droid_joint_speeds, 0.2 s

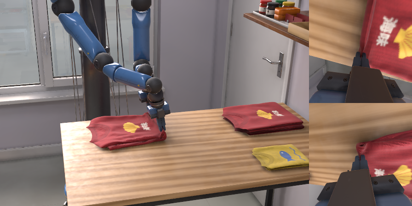R joints -26 43 46 9 -83 34, 620 83 50, 3 19 -98, -16 -97 -19, 6. L joints -21 2 109 -9 -108 8, 439 113 49, 10 12 -99, -16 -98 -13, 6. Torso joints 707. Base. Camera 2233 -736 944, -83 40 -39, 43 90 1

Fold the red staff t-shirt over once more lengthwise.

[-0.07, 0.18, -0.42, -0.09, 0.21, 0.04, 0.95, 0.08, -0.02, -0.05, 0.04, 0.08, -0.07, 0.95, 0.000, 0.000, 0.000, 0.00]
